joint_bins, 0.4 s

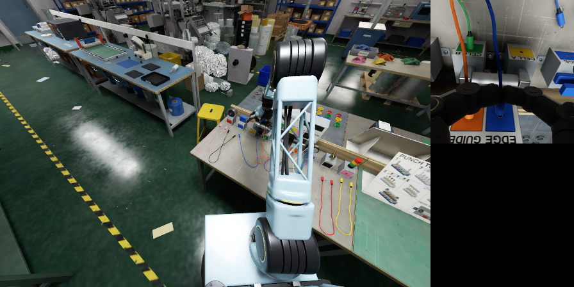R joints 4 41 -13 95 11 29 -76, 822 -184 184, 25 -11 -96, 56 83 5, 0, tips 0 -13 158, 30 96 175, 0 8 161, -30 96 176. Torso joints 544. Base. Camera 18 200 902, 65 -3 -76, -5 -100 0

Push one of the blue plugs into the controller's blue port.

129 131 128 122 128 131 128 0 128 130 127 128 128 128 128 126 126 128 128 128 128 128 128 128
